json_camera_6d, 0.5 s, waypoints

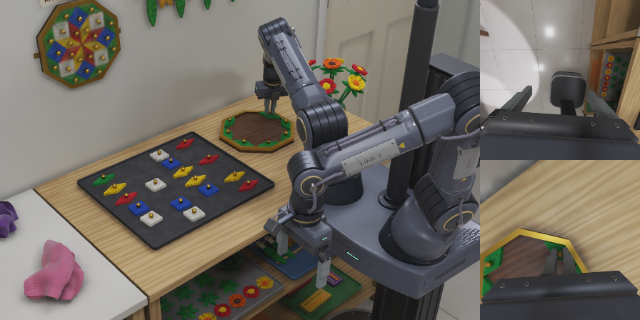R 107 -180 2361, -5 73 68, 97 -14 21, 11. L 125 212 1330, 0 83 55, -59 -45 67, 110. Base. Camera 1189, 0 -83 -55
{"right": {"position": [0.107, -0.180, 2.361], "rotation": [-0.252, -0.669, 0.700, 0.967, -0.139, 0.215], "gripper": 0.011}, "left": {"position": [0.125, 0.212, 1.330], "rotation": [-0.808, 0.324, -0.492, -0.589, -0.445, 0.674], "gripper": 0.110}, "base": [0.000, 0.000, 0.000]}

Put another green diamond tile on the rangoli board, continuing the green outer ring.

{"right": {"position": [0.107, -0.178, 2.363], "rotation": [-0.258, -0.670, 0.696, 0.965, -0.142, 0.221], "gripper": 0.031}, "left": {"position": [0.124, 0.212, 1.330], "rotation": [-0.808, 0.324, -0.492, -0.590, -0.446, 0.673], "gripper": 0.110}, "base": [-0.001, 0.000, 0.000]}
